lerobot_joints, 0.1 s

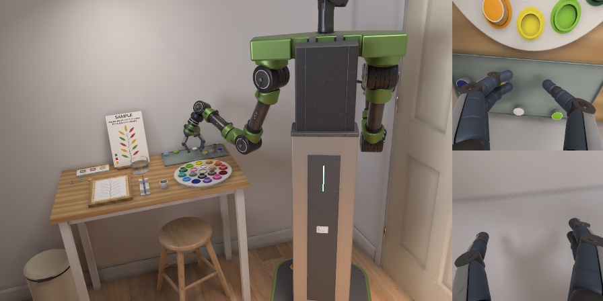R joints 0 15 138 0 -110 0, 618 -221 1156, 99 0 -13, 13 0 99, 126, tips 0 -75 146, 12 74 147, -12 74 147. L joints 56 19 97 -32 -92 -128, 331 679 862, 2 -2 -100, -42 91 -3, 48, tips 0 33 146, 12 -32 146, -12 -32 147. Torso joints 576. Base. Camera -1658 30 1746, 89 21 -40, 20 -98 -7
{"right_j1.pos": 0.1, "right_j2.pos": 15.3, "right_j3.pos": 138.0, "right_j4.pos": 0.1, "right_j5.pos": -110.4, "right_j6.pos": 0.1, "right_grip.pos": 100, "right_thumb_x.pos": 0.0, "right_thumb_y.pos": -75.0, "right_thumb_z.pos": 145.5, "right_index_x.pos": 11.5, "right_index_y.pos": 73.7, "right_index_z.pos": 146.7, "right_middle_x.pos": -11.5, "right_middle_y.pos": 73.7, "right_middle_z.pos": 146.7, "left_j1.pos": 55.6, "left_j2.pos": 18.9, "left_j3.pos": 96.6, "left_j4.pos": -31.9, "left_j5.pos": -92.5, "left_j6.pos": -128.4, "left_grip.pos": 38, "left_thumb_x.pos": 0.0, "left_thumb_y.pos": 33.4, "left_thumb_z.pos": 145.5, "left_index_x.pos": 11.5, "left_index_y.pos": -32.0, "left_index_z.pos": 146.3, "left_middle_x.pos": -11.5, "left_middle_y.pos": -32.1, "left_middle_z.pos": 146.8, "t1.pos": 575.6, "forward.pos": 0.0, "left.pos": 0.0, "turn_left.pos": 0.0}

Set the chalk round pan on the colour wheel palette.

{"right_j1.pos": 0.1, "right_j2.pos": 15.3, "right_j3.pos": 138.0, "right_j4.pos": 0.1, "right_j5.pos": -110.3, "right_j6.pos": 0.2, "right_grip.pos": 100, "right_thumb_x.pos": 0.0, "right_thumb_y.pos": -74.8, "right_thumb_z.pos": 145.6, "right_index_x.pos": 11.5, "right_index_y.pos": 73.6, "right_index_z.pos": 146.8, "right_middle_x.pos": -11.5, "right_middle_y.pos": 73.6, "right_middle_z.pos": 146.8, "left_j1.pos": 51.9, "left_j2.pos": 23.8, "left_j3.pos": 88.8, "left_j4.pos": -29.2, "left_j5.pos": -84.6, "left_j6.pos": -133.0, "left_grip.pos": 39, "left_thumb_x.pos": 0.0, "left_thumb_y.pos": 33.1, "left_thumb_z.pos": 145.5, "left_index_x.pos": 11.5, "left_index_y.pos": -32.1, "left_index_z.pos": 146.2, "left_middle_x.pos": -11.5, "left_middle_y.pos": -32.2, "left_middle_z.pos": 146.7, "t1.pos": 575.6, "forward.pos": 0.2, "left.pos": 0.1, "turn_left.pos": 0.0}
